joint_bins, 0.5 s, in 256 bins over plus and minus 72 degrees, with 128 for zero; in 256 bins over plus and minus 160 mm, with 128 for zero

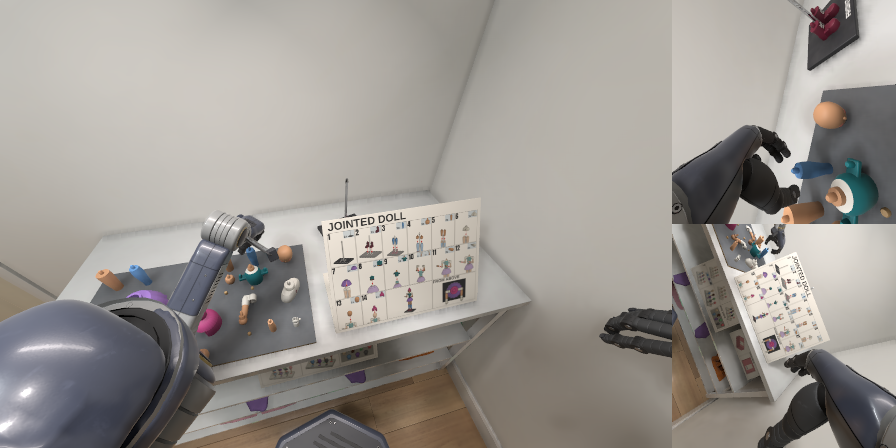R joints 91 65 -45 114 98 -101 -49, 358 -363 253, 30 -17 -94, 51 86 0, 96, tips 15 -12 123, 21 106 124, 4 106 125, -13 107 122, -28 104 102. L joints 82 37 -66 114 14 -87 -8, 437 440 107, -3 47 -88, -100 -6 0, 39, tips 15 -20 124, 24 -74 125, 7 -75 126, -10 -40 66, -22 -39 60. Torso joints 482. Base. Camera 110 30 609, 69 27 -68, 36 -93 0

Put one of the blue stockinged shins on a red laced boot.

128 128 128 128 128 128 128 255 128 128 128 128 128 128 128 128 128 128 128 128 128 128 128 134 118 121 125 121 137 125 105 128 128 128 128 128 128 128 128 128 128 128 128 128 128 128 128 128 128 128
